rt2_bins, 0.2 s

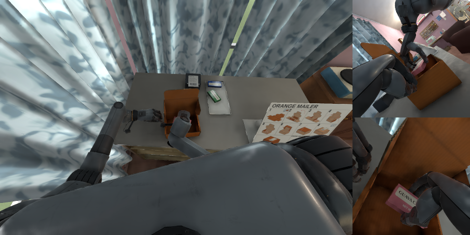R 415 -123 874, 4 -2 -100, 89 -45 5, 50, tips 17 12 123, 26 78 125, 6 79 125, -15 79 121. L 460 6 869, -3 -62 -78, 14 77 -62, 0, tips 16 -41 123, 24 -52 125, 6 -51 125, -13 -51 121. Base. Head -14 62. Camera 113 -16 1529, 46 -11 -88, -24 -97 0

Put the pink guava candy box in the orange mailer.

0 130 128 104 128 128 128 162 128 128 128 128 128 128 128 128 128 128 128 128 128 128 128 128 128 128 255 128 128 128 128 128 128 128 128 128 128 128 128 128 128 128 128 128
